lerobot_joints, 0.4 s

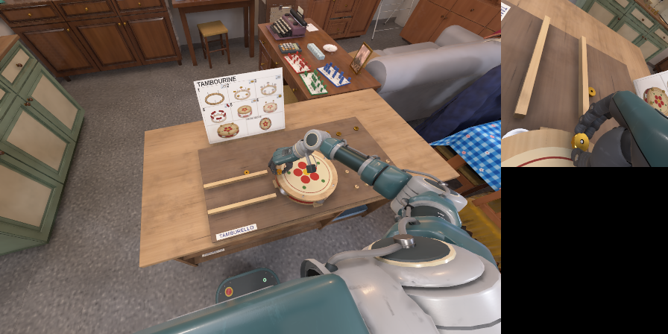R joints 25 54 -44 83 92 -54 -63, 485 -252 79, -1 -1 -100, 39 92 -1, 16, tips 14 31 124, 23 62 125, 7 63 125, -9 41 57, -21 40 52. Torso joints 855. Base. Camera 120 -24 762, 52 -14 -84, -27 -96 0
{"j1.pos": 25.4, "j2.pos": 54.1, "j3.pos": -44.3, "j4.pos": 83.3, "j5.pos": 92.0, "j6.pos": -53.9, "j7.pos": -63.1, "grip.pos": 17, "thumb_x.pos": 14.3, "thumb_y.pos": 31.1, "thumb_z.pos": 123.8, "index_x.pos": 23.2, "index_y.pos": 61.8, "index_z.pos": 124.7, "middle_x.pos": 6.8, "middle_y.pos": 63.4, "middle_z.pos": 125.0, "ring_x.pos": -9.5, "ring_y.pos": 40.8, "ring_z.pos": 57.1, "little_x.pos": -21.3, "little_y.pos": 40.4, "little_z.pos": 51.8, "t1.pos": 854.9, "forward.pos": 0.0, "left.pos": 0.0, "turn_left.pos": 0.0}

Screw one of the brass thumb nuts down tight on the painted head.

{"j1.pos": 5.2, "j2.pos": 48.8, "j3.pos": -24.3, "j4.pos": 99.2, "j5.pos": 47.3, "j6.pos": -46.5, "j7.pos": -1.6, "grip.pos": 2, "thumb_x.pos": 16.1, "thumb_y.pos": 45.6, "thumb_z.pos": 119.4, "index_x.pos": 22.7, "index_y.pos": 56.3, "index_z.pos": 123.2, "middle_x.pos": 5.7, "middle_y.pos": 55.5, "middle_z.pos": 122.1, "ring_x.pos": -10.6, "ring_y.pos": 42.4, "ring_z.pos": 56.0, "little_x.pos": -21.0, "little_y.pos": 40.7, "little_z.pos": 51.4, "t1.pos": 855.4, "forward.pos": 0.0, "left.pos": 0.0, "turn_left.pos": 0.0}
